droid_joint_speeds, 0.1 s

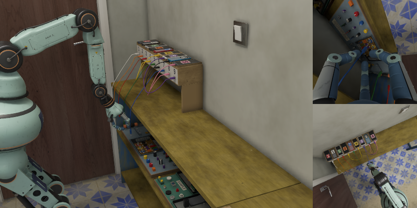R joints -6 59 114 12 -30 -122, 481 34 664, 47 -4 -88, -38 89 -24, 24, tips 0 -20 146, 17 10 146, -18 10 147. Torso joints 277. Base. Camera -34 -1595 1460, 37 85 -37, 91 -41 -5

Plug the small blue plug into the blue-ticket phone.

[0.03, 0.12, -0.21, -0.02, 0.06, -0.04, 0.83, 0.000, 0.000, 0.000, 0.000, 0.000, 0.000, 0.000, 0.000, 0.000, 0.000, 0.000, 0.000, 0.00]
